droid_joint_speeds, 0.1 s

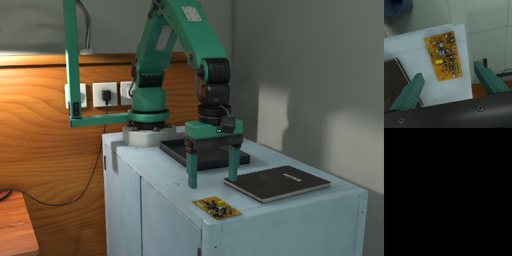R joints 7 47 73 60 -10, 573 -75 66, 0 0 -100, 4 -100 0, 85. Camera 1346 -500 380, -88 43 -23, 44 90 1

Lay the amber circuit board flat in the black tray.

[-0.01, 0.10, -0.03, -0.07, 0.01, 0.23]
